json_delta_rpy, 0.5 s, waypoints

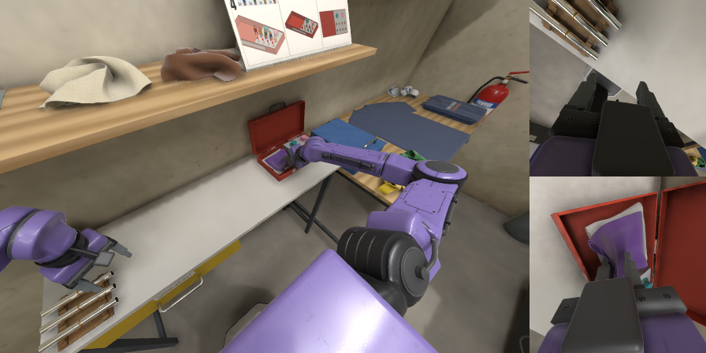R 532 -507 40, 64 0 -77, 77 0 64, 24. L 449 180 132, -1 0 -100, 50 -87 0, 74. Base. Head -38 48. Camera 112 -49 616, 53 -41 -74, -62 -79 0

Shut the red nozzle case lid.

{"right": {"position": {"x": -25.1, "y": -1.9, "z": 43.7}, "rotation": {"roll": 0.1, "pitch": 2.1, "yaw": 0.0}}, "left": {"position": {"x": -0.1, "y": -0.1, "z": 0.1}}, "base": {"forward": -0.1, "left": 0.0, "turn_left": 0.0}}
